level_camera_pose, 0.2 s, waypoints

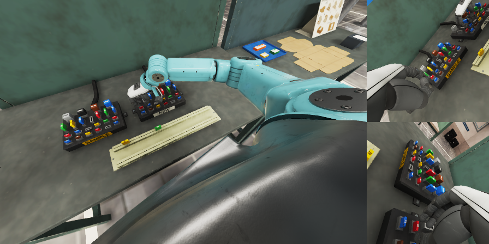R -195 440 389, -3 98 18, -100 -3 -1, 18, tips 15 30 124, 24 64 125, 6 64 125. L -428 290 -7, 0 100 0, 21 0 -98, 0, tips 33 -78 95, 29 -110 121, 6 -40 64. Base. Camera 528, 0 84 54, 100 0 0
R451610347497598518400497499018t500500500i500500500m500500500 L393572248500600500521500402000t500500500i500500500m500500500 B500500500

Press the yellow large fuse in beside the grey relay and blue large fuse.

R449611341500598519401497516018i500501500 L393573248i500501500
